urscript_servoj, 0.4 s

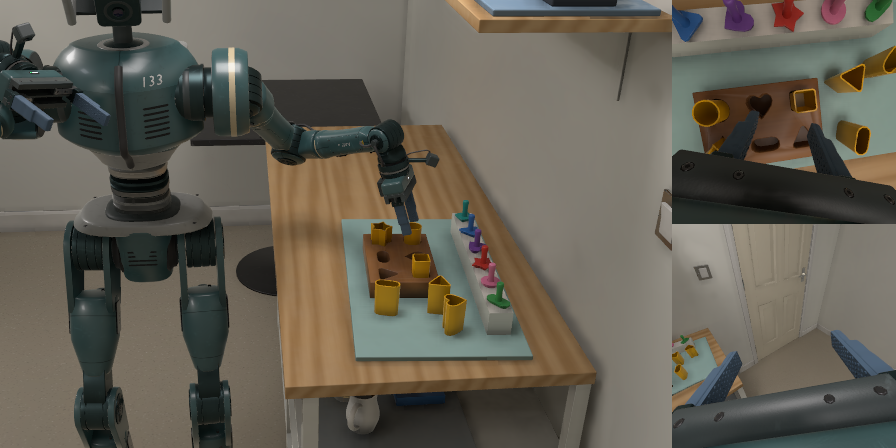R joints 68 25 -28 126 -119 83 12, 446 -26 1347, 61 72 -32, 79 -57 23, 110. L joints -47 19 74 123 -133 95 25, 78 600 960, 13 28 -95, 92 -40 0, 61. Torso joints 486. Base. Camera 1718 244 1797, -89 10 -45, 10 99 2
servoj([1.1792, 0.4318, -0.4805, 2.1942, -2.0793, 1.4479, 0.2015]) # right
rq_move(0) # right
servoj([-0.8207, 0.3243, 1.2985, 2.1401, -2.3223, 1.6502, 0.4385]) # left
rq_move(115) # left
set_torso([0.486])
set_base([0.000, 0.000, 0.0000])

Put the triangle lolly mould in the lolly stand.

servoj([1.1777, 0.4322, -0.4810, 2.1953, -2.0802, 1.4470, 0.2014]) # right
servoj([-0.7085, 0.5604, 1.0855, 1.9448, -2.3279, 1.5587, 0.3462]) # left
set_base([0.000, 0.000, -0.0001])
